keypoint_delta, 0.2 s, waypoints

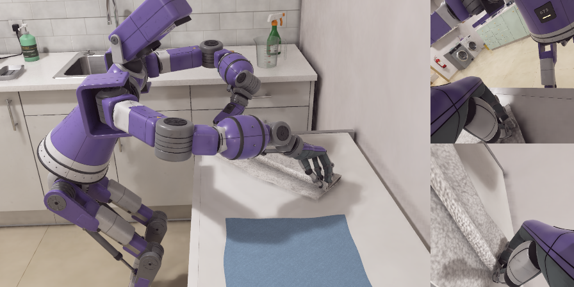R 291 679 1091, 42 85 -33, 70 -6 71, 1, tips 14 34 125, 21 50 126, 4 49 126, -13 47 121. L 4 678 1374, -6 100 -5, 70 8 71, 2, tips 15 -36 125, 20 -53 125, 4 -51 126, -13 -48 122. Camera 712, -1 45 89, 100 3 0

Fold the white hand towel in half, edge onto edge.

R499504495504500503498501497t503520494i499491497m500494497 L497503500497500496503500502t502482494i500508497m501505498r500501500
